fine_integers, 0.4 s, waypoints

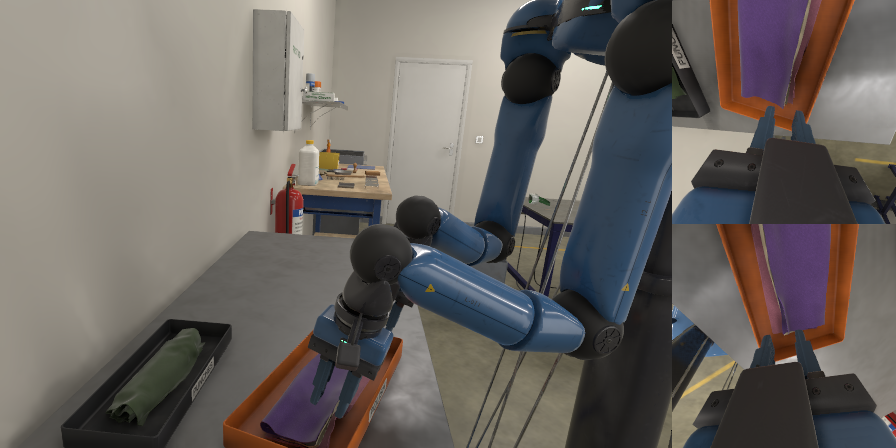R 383 61 93, 23 -7 -97, 93 -27 24, 32. L 451 286 93, 23 -6 -97, -93 28 -24, 27. Base. Camera 425 793 469, 6 -97 -24, -100 -8 5
38298,6124,9304,23513,17639,2190,3215,45129,28607,9293,-17825,23899,-2851,2727,0,0,0

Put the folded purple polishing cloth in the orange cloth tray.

37848,5174,13683,22494,17249,3171,9046,44494,28380,13683,-17637,22953,-4098,8938,2,11,3
